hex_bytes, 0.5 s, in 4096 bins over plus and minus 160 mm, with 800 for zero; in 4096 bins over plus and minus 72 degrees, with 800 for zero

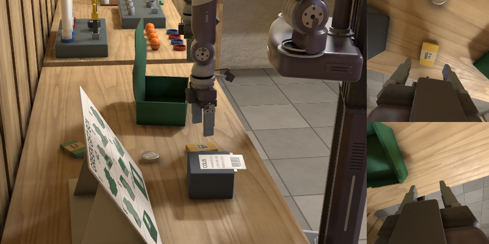R 41 634 1967, 2 100 0, 5 0 100, 60. L 69 683 1472, 3 100 0, -32 1 95, 82. Base. Camera 1568, 1 42 91, 100 -2 0

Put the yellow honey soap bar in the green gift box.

8008008008008008005CF815801B287F981D83E3B3800800800
